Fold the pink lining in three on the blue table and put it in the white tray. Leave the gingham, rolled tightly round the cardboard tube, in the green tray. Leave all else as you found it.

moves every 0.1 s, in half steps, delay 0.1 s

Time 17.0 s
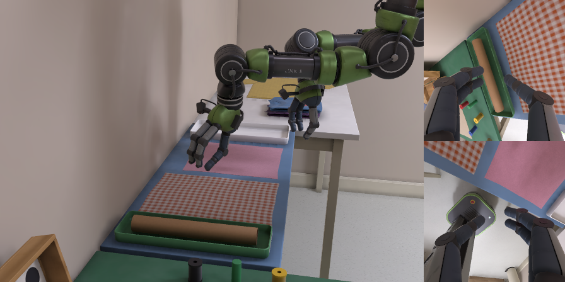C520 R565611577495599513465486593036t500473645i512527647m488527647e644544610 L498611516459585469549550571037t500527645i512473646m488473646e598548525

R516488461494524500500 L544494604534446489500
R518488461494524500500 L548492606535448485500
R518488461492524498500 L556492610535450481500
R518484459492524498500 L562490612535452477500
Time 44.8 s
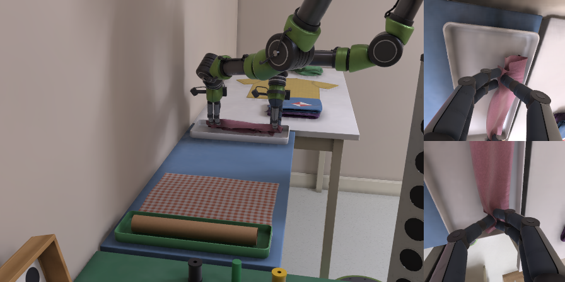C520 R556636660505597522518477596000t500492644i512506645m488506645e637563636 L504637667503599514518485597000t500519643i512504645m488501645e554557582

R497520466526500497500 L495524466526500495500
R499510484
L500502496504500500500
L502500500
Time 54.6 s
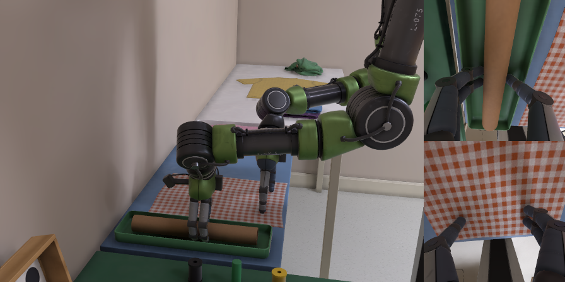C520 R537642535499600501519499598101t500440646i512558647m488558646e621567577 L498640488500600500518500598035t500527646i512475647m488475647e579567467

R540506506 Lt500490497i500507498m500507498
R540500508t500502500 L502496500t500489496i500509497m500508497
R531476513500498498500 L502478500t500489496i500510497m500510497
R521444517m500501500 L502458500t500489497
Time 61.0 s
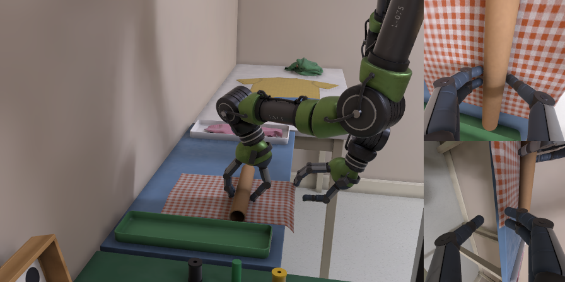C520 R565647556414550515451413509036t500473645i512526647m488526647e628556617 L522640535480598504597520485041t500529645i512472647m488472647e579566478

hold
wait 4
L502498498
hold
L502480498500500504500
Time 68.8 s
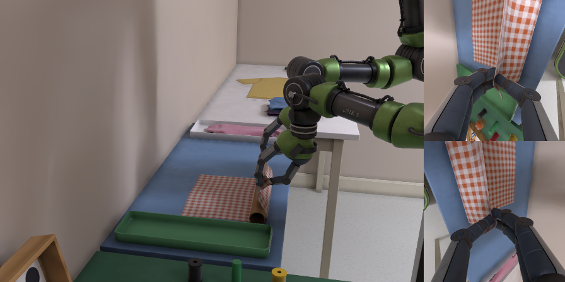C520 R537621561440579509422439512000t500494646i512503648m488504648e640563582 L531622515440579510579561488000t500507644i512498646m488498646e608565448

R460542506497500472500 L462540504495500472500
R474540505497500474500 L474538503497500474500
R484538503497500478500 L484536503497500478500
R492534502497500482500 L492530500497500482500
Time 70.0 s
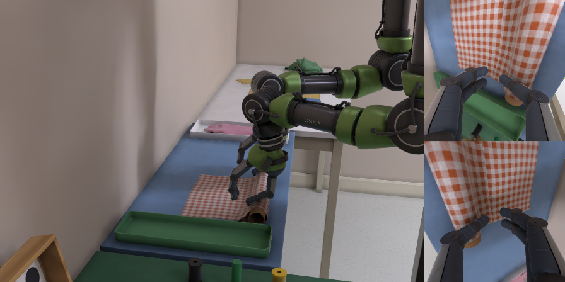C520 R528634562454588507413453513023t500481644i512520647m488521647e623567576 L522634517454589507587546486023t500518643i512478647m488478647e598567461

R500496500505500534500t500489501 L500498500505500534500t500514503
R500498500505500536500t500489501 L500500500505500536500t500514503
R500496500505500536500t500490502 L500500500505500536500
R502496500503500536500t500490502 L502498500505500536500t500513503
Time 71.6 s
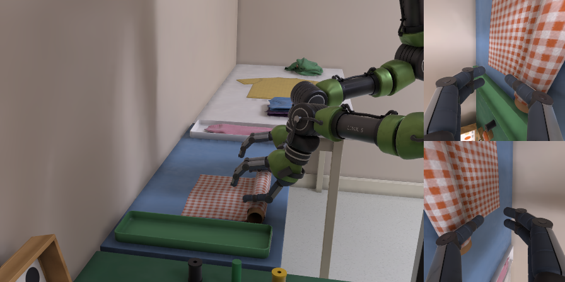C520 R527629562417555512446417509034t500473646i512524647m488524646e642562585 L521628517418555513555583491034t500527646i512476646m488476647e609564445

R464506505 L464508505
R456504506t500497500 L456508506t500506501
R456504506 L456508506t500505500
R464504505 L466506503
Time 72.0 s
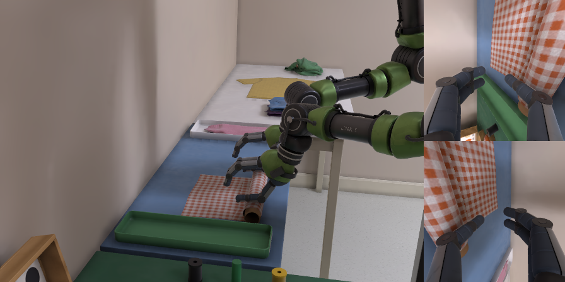C520 R522629563417555512446416509033t500473646i512524647m488524646e639564582 L516629518418555513555583491034t500527646i512476646m488476647e607565449

R478504503t500498500 L478504501t500503500
R488504502t500499500 L496492500
R496504500 L512482498t500501500
Rt500501499 L538480492t500500499
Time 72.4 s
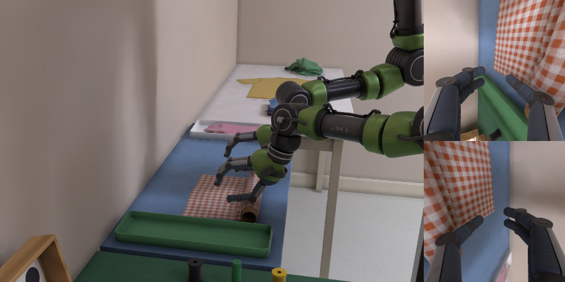C520 R517629564418555512445417509034t500472646i512524647m488524646e635565580 L511629518418556513555583492036t500529646i512476646m488476647e606566452

L558486492t500497499
L558506492t500496499
R502500500t500501500 L540520494t500496500
R506490500 L520522497
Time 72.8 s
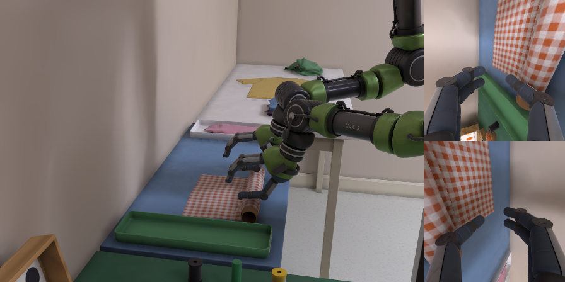C520 R517629564418555512445417509032t500474645i512524647m488524646e635565580 L519627517417555513554584492035t500528645i512476646m488476647e608564445

R516480497
R542478494
R566486489
R564506489 Lt500503501
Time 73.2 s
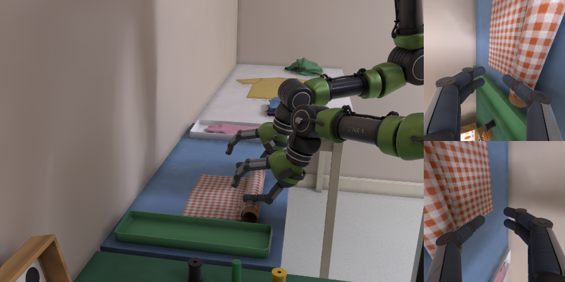C520 R520627564417555513446416509032t500475645i512524647m488524646e638564582 L521629517417555513554584492030t500523645i512476646m488476647e609564444

R542522494 L498502500t500504501
R510522500 L488502500
R482514503 L472502503t500505501
R446506506 L444504508
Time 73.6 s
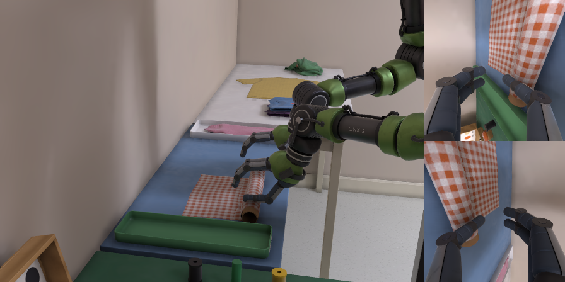C520 R528629562417554513446416509031t500476645i512524647m488524646e643562585 L521629517417555513554584491030t500523645i512476646m488476647e608564444

R418504511 L418504511t500505501
R401504516t500496501 L400506514t500506501
R399506516t500495501 L398508514
R420504513t500495501 L418506509t500506501
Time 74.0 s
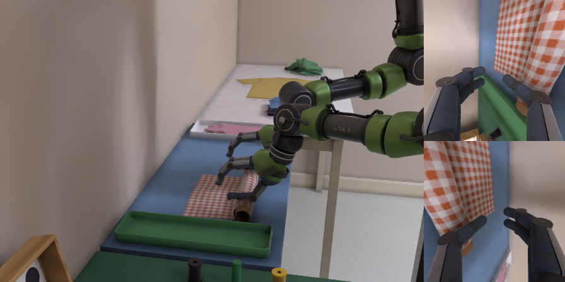C520 R517629564417554512446416509029t500478645i512524647m488524646e635565580 L510629519417555514554584492030t500523645i512476646m488476647e605566453

R448502508t500495501 L446506506t500506501
R480492505t500496501 L474506501
R508480500502500502500 Lt500503500
R544476494
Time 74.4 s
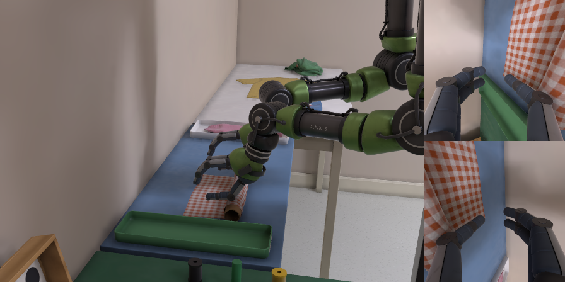C520 R506629566418555512445417509033t500474646i512524647m488524646e625567577 L498629520418556513555583492034t500527646i512476646m488476647e599567460

R570484489t500501500 Lt500501499
R568504489
R546520492t500502499 L502502498
R522520497 L506492498t500501500
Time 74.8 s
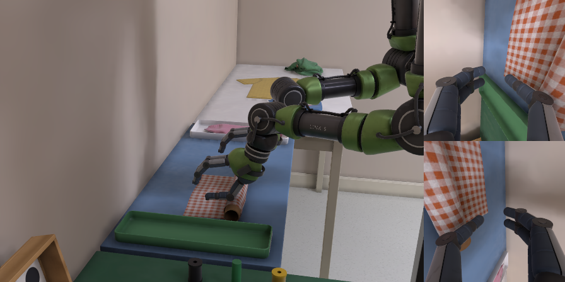C520 R515626564417555513446416508034t500473646i512524647m488524646e634565580 L498629520418555513555583492034t500527646i512476646m488476647e599567460

R508514498 L516480495
L544478492t500499500
L568486489
R502502500t500497501 L568506489t500498500
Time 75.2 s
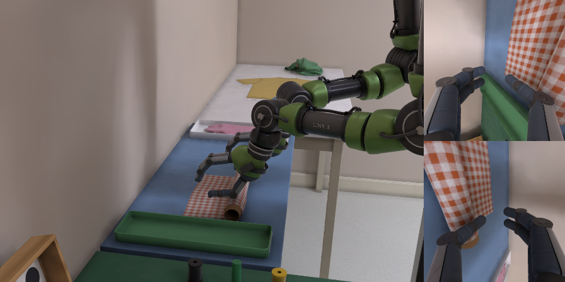C520 R517629564417554513446416508029t500477645i512524647m488524646e635565581 L501627520418555513554583492034t500527646i512476646m488476647e601567458

R500502500t500496501 L546520492
R490502502 L512522498
R474502505t500496501 L482514503t500499500
R444504508t500495501 L446508508
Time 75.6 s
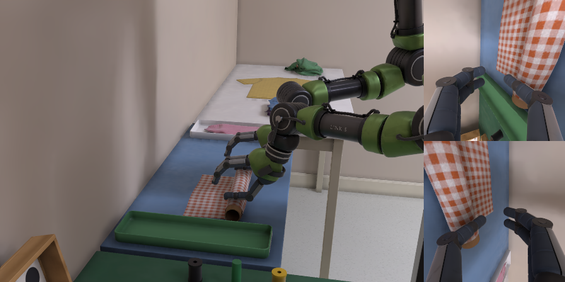C520 R517629564417554513446416508030t500477645i512524647m488524646e635565580 L510628518417554513554584492031t500524645i512476646m488476647e605566452

R416504513t500495502 L418506513t500504501
R401504516 L400504514
R401504516t500495502 L400504514t500506501
R420504513t500496501 L420504509
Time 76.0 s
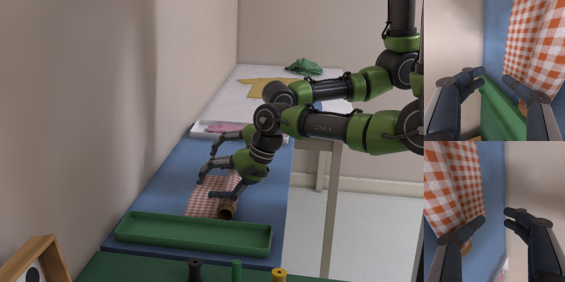C520 R506629566417554513446416508032t500475646i512524647m488524646e625567577 L498629520417555513554584492029t500522645i512476646m488476647e599567460

R448506508 L448506506t500505501
R474506505 L474504503
Rt500498499
hold
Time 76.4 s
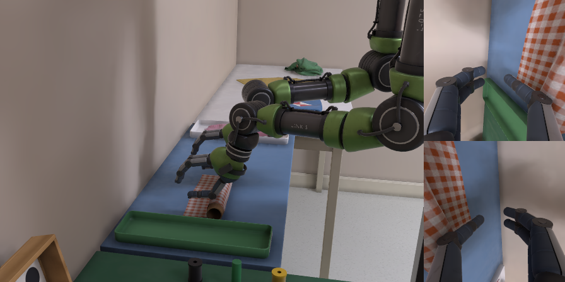C520 R494629567418555513446417508034t500473647i512524647m488524646e615568575 L487629522418555513555583491033t500526646i512476646m488476647e592568466

Rt500499499 L502502498
Lt500501499
L502500498
Rt500499499 L508490498t500500499
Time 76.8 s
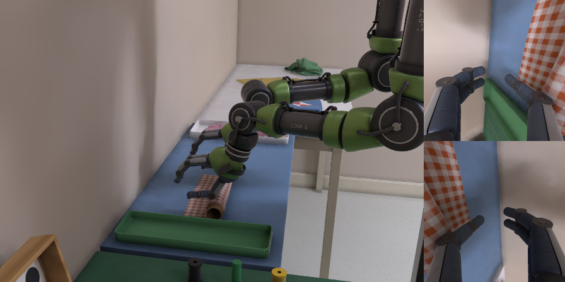C520 R494629567418555513446417508033t500474646i512524647m488524646e614568575 L487629522418555513554583492034t500527646i512476646m488476647e592568466

Rt500499500 L520478495
Rt500499500 L550476492
Rt500499500 L576484489t500499500
R504502500 L574506489
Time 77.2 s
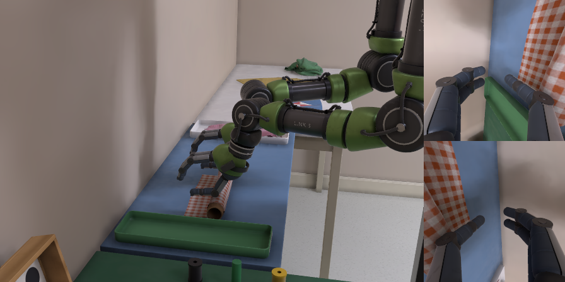C520 R494629567418555513445417509032t500475645i512524647m488524646e614568575 L490627521418555513554584492034t500527645i512476646m488476647e594568464

R504500500 L552520492
R510490500 L524520497t500499500
R520478497
R550478494 L504506500
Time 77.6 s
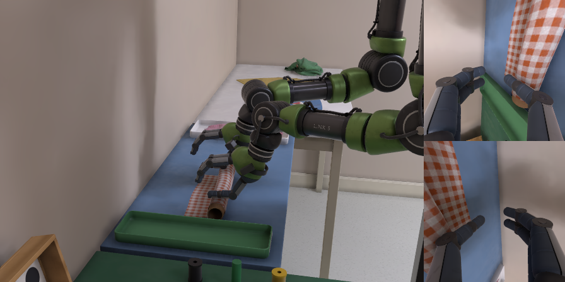C520 R495629567418555513446417508032t500475645i512524647m488524646e615568575 L500628520417554513554584492031t500524645i512476646m488476647e600567459

R574484489t500501500 Lt500503501
R574504491
R550520492 L500502500t500505502
R514522499 L490504500t500505502
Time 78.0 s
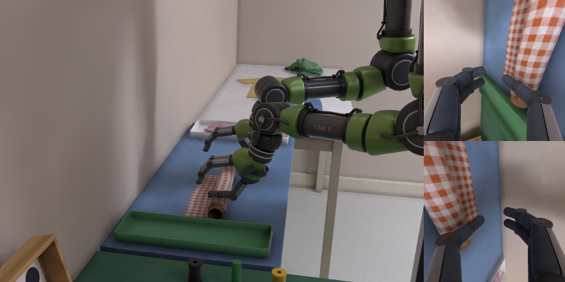C520 R505626566417555513446416508032t500474645i512524647m488524646e625567577 L500629520417555513554584492029t500522645i512476646m488476647e601567458

R482514503 L472504503t500506502
R448506508 L444504508
R418504511t500497501 L416506511t500506501
R401504516 L400506514t500507501
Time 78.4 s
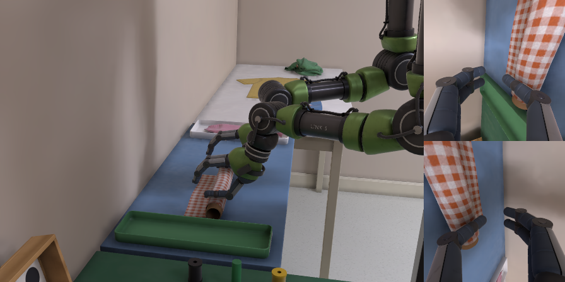C520 R504628566417554513447416508029t500478644i512524647m488524646e624567576 L497628520417555513554584491030t500523645i512476646m488476647e598567461

R401504516t500495501 L398506514
R422504513t500495501 L420504511
R450500508t500495501 L448504508
R484490505t500496501
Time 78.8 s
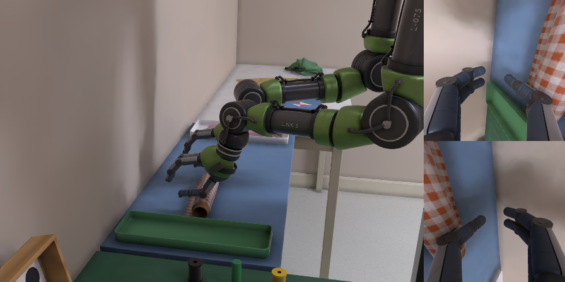C520 R487629568417555513446416508031t500476645i512524647m488524646e608568574 L480629523418555513555583491034t500527646i512476646m488476647e587567470

R510478500 L492502502
R544476494 Lt500501499
R568484489t500501500 Lt500500499
R566506491t500502499
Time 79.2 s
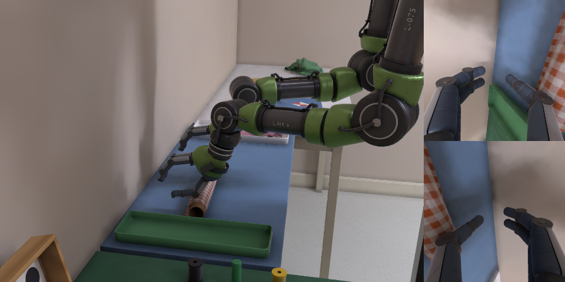C520 R487626569417555513446416508034t500472646i512524647m488524646e609568574 L477629524418555513555583491035t500528646i512476646m488476647e584567471

R546520494 L502500500t500499500
R522522497 L508490498
Rt500501500 L518478497t500499500
L544476492
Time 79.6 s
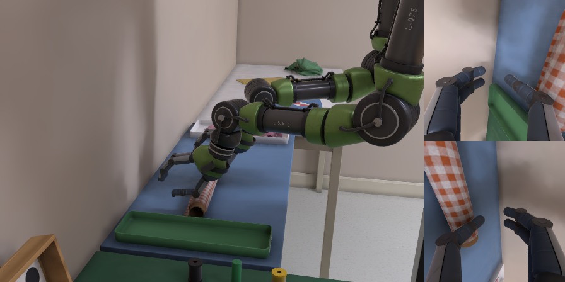C520 R496628567417554513446416508031t500475645i512524647m488524646e617568575 L477629524418555513555583491034t500527646i512476646m488476647e584567471

L568484489t500499500
Rt500496501 L568506489t500499500
R500500500 L546522492t500499500
R490502500t500495501 L512522498
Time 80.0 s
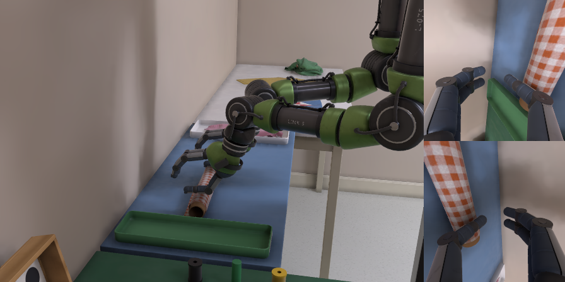C520 R497629567417554513446416508029t500478645i512524647m488524646e617568575 L486626522417555513554584492033t500526646i512476646m488476647e592568466

R472502503t500495501 L482512503
R444502508t500494502 L448506508
R418504513 L418504513
R401504516t500494502 L400504514t500504501
